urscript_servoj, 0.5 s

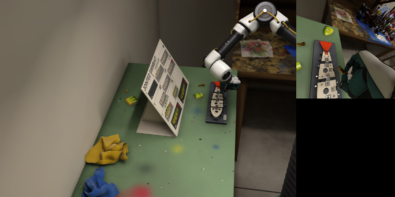R joints -29 122 97 -78 86 -12, 315 -476 77, 5 -7 -100, -89 -46 -1, 1, tips 18 34 106, 19 56 108, 7 44 66, -10 42 59, -22 41 54. Torso joints 270. Base. Camera 1070 803 1226, -21 -75 -63, -95 31 -5
servoj([-0.5108, 2.1333, 1.6965, -1.3580, 1.4935, -0.2109])
rq_move(252)
set_thumb([0.018, 0.034, 0.106])
set_index([0.019, 0.056, 0.108])
set_middle([0.007, 0.044, 0.066])
set_ring([-0.010, 0.042, 0.059])
set_little([-0.022, 0.041, 0.054])
set_torso([0.270])
set_base([0.000, 0.000, 0.0000])

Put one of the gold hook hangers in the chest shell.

servoj([-0.5172, 2.2290, 1.8832, -1.5903, 1.3555, -0.4665])
rq_move(255)
set_thumb([0.019, 0.036, 0.105])
set_index([0.019, 0.052, 0.106])
set_ring([-0.010, 0.041, 0.059])
set_little([-0.021, 0.041, 0.054])
